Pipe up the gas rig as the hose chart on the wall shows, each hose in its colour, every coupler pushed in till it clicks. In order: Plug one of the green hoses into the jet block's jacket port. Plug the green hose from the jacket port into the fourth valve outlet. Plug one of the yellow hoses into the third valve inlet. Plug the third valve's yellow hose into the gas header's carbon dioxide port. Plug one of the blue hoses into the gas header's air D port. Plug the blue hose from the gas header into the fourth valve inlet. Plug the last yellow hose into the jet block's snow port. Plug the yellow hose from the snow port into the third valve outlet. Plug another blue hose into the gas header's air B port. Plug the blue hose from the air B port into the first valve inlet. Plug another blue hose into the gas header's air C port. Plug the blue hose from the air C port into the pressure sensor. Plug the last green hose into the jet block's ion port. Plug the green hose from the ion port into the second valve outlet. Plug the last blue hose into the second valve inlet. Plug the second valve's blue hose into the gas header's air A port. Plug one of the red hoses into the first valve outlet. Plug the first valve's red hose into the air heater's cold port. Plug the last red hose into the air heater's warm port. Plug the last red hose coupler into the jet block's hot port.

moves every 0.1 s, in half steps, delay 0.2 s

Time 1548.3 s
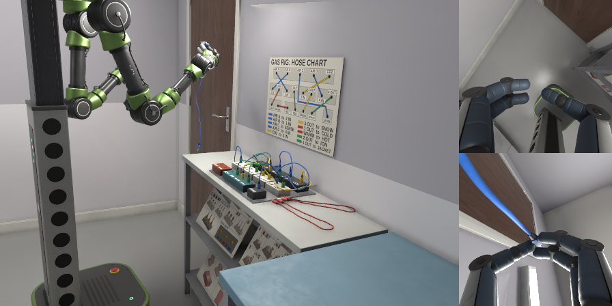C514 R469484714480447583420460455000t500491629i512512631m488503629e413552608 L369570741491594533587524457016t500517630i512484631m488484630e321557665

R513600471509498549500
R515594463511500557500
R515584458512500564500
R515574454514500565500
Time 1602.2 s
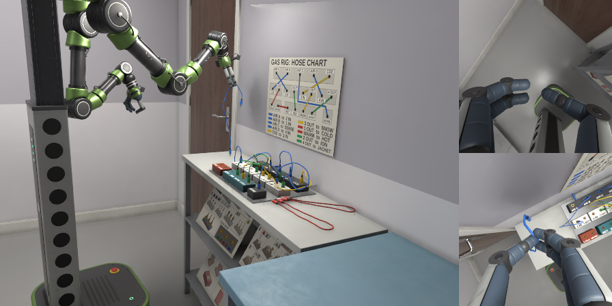C514 R502526713537593502505501400000t500495646i512505647m488506647e437523641 L369570741491594533587524457016t500517630i512484631m488484630e321557665

R499498497
hold
hold
hold
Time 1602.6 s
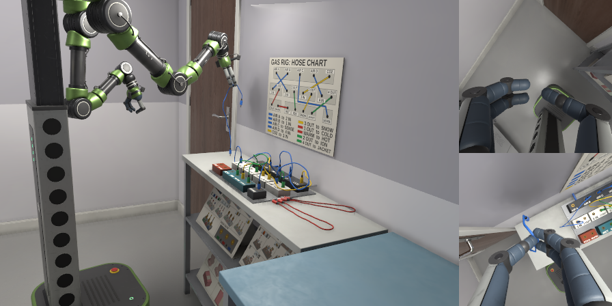C514 R502526714537593502505501400000t500495646i512505648m488506647e437523640 L369570741491594533587524457016t500517630i512484631m488484630e321557665

hold
hold
hold
hold
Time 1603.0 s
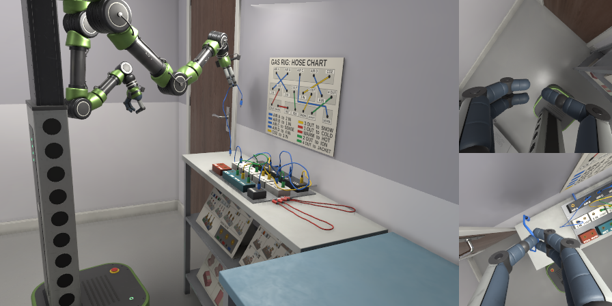C514 R502526714537593503505501400000t500495646i512505647m488506647e437523640 L369570741491594533587524457016t500517630i512484631m488484630e321557665

hold
hold
hold
R496514498500498500500
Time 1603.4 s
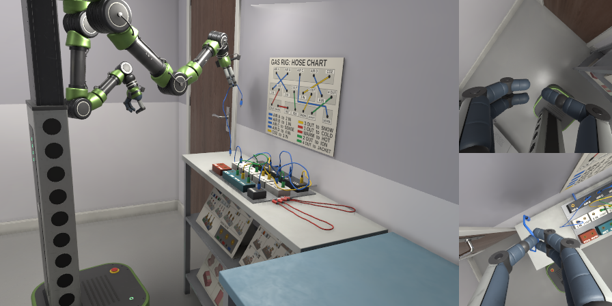C514 R502526714537593502505501400000t500495646i512505647m488506647e437523640 L369570741491594533587524457016t500517630i512484631m488484630e321557665

R491532500
R487554500500496500500
R481568497500494500500
R479576494500492500500
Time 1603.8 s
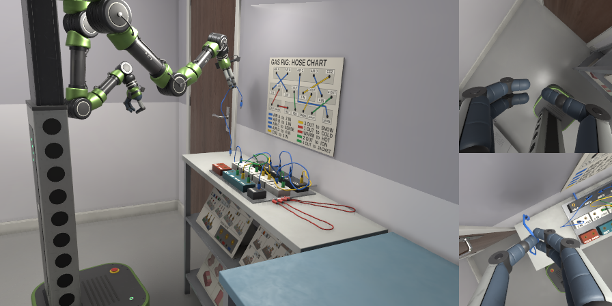C514 R502529714537593503506501400000t500495646i512505647m488506647e436524640 L369570741491594533587524457016t500517630i512484631m488484630e321557665

R474580489499492502500
R472578484501492503500
R472578479501492503500
R471576474501492503500
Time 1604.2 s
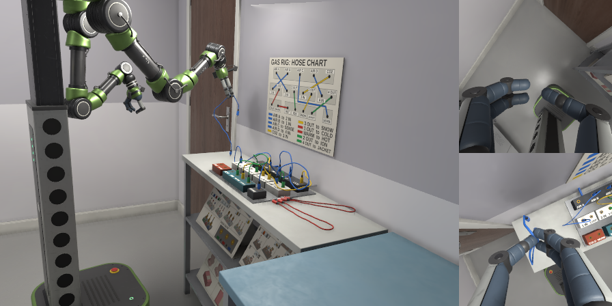C514 R498541713536593504510500401000t500495646i512505647m488506647e432530636 L369570741491594533587524457016t500517630i512484631m488484630e321557665

R470574471501492503500
R470572467498494504500
R470572467500494504500
R471572465500494504500
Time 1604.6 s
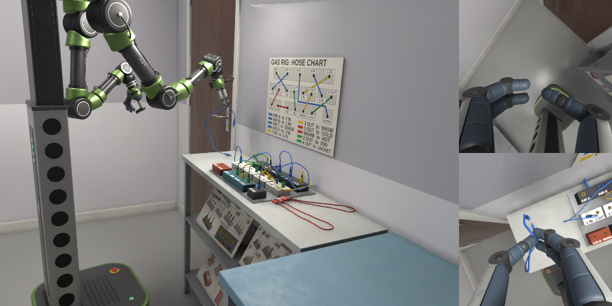C514 R493555709534594506515501401000t500495646i512505647m488506647e426539628 L369570741491594533587524457016t500517630i512484631m488484630e321557665

R472572463500494504500
R473572461500494504500
R473570461497494505500
R473570460497496505500
